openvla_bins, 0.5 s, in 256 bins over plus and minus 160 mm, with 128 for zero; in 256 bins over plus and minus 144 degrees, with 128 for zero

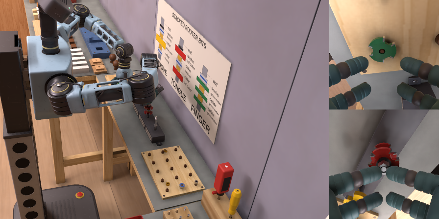R -87 -27 1691, -9 82 56, -62 40 -67, 4, tips 19 -10 109, 19 10 109, -19 10 109, -19 -10 109. L -208 -89 1879, -5 91 42, 98 -4 21, 33, tips 19 25 109, 19 -25 110, -19 -24 109, -19 24 109. Base. Camera 1044, 9 -82 -57

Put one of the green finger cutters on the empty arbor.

136 126 133 125 154 146 0 128 131 125 128 124 124 128 123 124 128 133 124 128 128 128 128 128 128 77 128 128 128 128 128 128 128 128 128 128 128 128 128 128 128
